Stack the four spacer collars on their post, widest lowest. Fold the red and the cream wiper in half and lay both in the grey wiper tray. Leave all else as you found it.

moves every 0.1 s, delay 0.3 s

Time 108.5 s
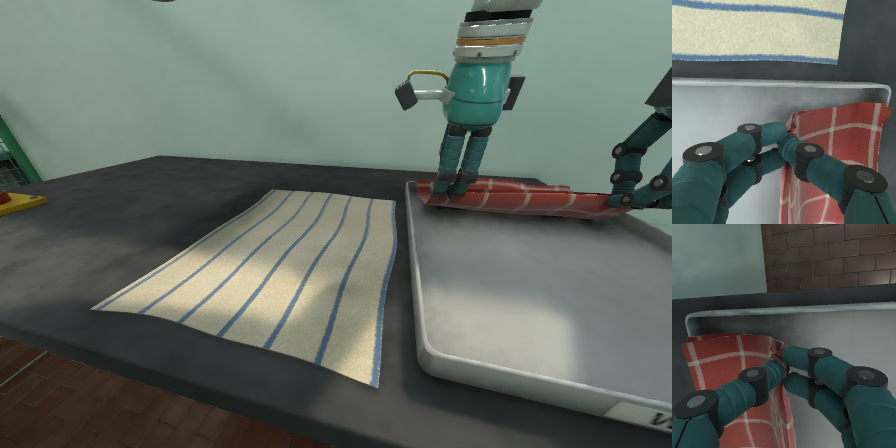C529 R587527316505598521478522405000t500492643i512507645m488507645e629462244 L538526328505598521522478595000t500504643i512494646m488495645e460469314 E514529

R499504491 L496505491
R500502496
L500500500
hold
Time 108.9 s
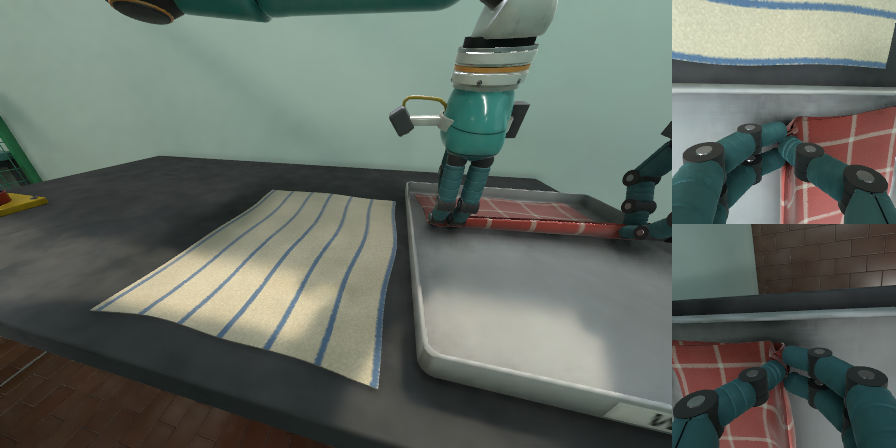C529 R585533307505598520478520405000t500492643i512507645m488507645e631462240 L535533319505598520522480595000t500504643i512494646m488494645e458473314 E514529

Lt500491496
Rt500501499i500500499m500500499 L500500499t500499499i500500499m500500499
R500500498t500486502i500514501m500514501 L499500498t500516501i500486500m500485501
R500500497t500476502i500523501m500523501 L499500498t500526502i500477501m500476501
R499500496t500477502i500523501m500523501 L499500497t500526502i500476501m500476501
R498500496i500515501m500515501 L499500495i500484501
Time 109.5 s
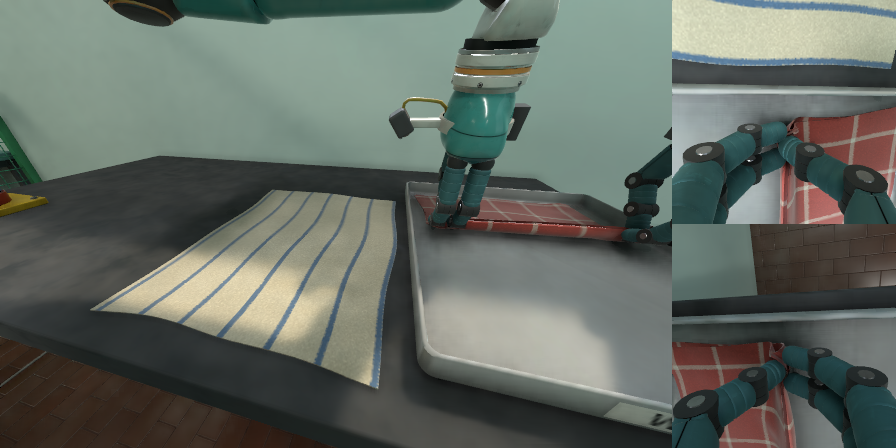C529 R585533307505598519478520405000t500492643i512507645m488507645e631462239 L535533318505598519522480595000t500505644i512494646m488494645e458473314 E514529

R498500494 L499500493t500507500m500493500
R498500491 L498499491
R497499489 L497498488
R496495487 L497495487
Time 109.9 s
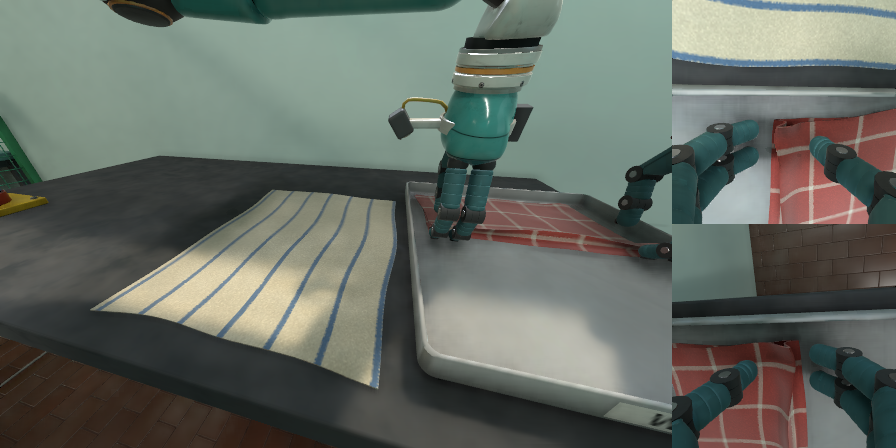C529 R585533305505598519478520405040t500471645i512527646m488528646e632462239 L535533317505598519522480595039t500529646i512473647m488473646e458474314 E514529

R496491487 L497491487
R497485490 L498485490
R496479494 L496479494
R486473498499500501500 L486473498499500501500
